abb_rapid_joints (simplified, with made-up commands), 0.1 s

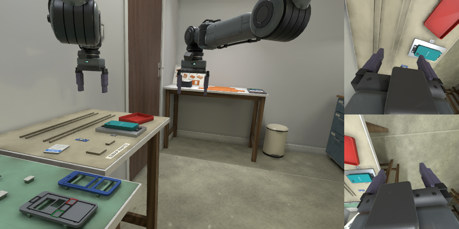R joints 17 -11 -30 74 -9 -94 40, 461 31 165, 0 0 -100, 0 -100 0, 94. L joints 3 2 25 93 6 -97 -31, 409 434 156, 0 0 -100, 0 -100 0, 94. Torso joints 647. Base. Camera -367 -20 268, 96 15 -24, 16 -99 4
T_ROB_R: MoveAbsJ [16.6,-10.6,-30.0,74.4,-8.7,-94.1,40.3], v10, fine, tool0;
T_ROB_R: g_MoveTo 94.0;
T_ROB_L: MoveAbsJ [2.9,2.1,25.1,93.4,6.3,-96.9,-31.4], v10, fine, tool0;
T_ROB_L: g_MoveTo 94.0;
Set_torso [647.5];
Set_base [0.0,0.0,0.0];

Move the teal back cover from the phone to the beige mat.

T_ROB_R: MoveAbsJ [16.7,-10.6,-29.9,74.3,-8.7,-94.0,40.2], v200, fine, tool0;
T_ROB_L: MoveAbsJ [3.1,2.2,24.9,93.2,6.3,-96.9,-31.3], v50, fine, tool0;
Set_base [37.6,-37.4,4.5];
